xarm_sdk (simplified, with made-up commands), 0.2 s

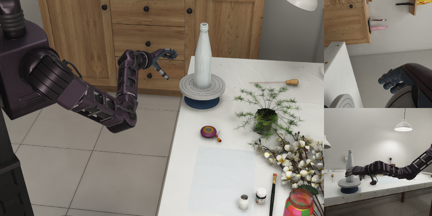R 616 62 895, 64 -38 -67, 72 61 34, 81, tips 13 -11 103, 18 90 104, 4 90 105, -10 90 102, -23 88 85. Camera -287 -1166 1809, 47 66 -59, 81 -59 -2
arm.set_servo_cartesian([616.3, 61.8, 894.6, 152.9, 41.4, 111.7])
arm.set_gripper_position(850)
arm.move_thumb(12.7, -10.7, 103.1)
arm.move_index(17.8, 89.5, 103.8)
arm.move_middle(3.6, 89.8, 105.3)
arm.move_ring(-10.4, 90.0, 102.2)
arm.move_little(-23.5, 88.3, 85.3)

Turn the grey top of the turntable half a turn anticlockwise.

arm.set_servo_cartesian([616.6, 64.2, 887.9, 156.7, 30.5, 106.3])
arm.move_thumb(12.6, -10.8, 103.6)
arm.move_index(18.0, 89.7, 103.7)
arm.move_middle(3.6, 89.9, 105.3)
arm.move_ring(-10.3, 90.5, 102.3)
arm.move_little(-23.4, 88.3, 85.2)
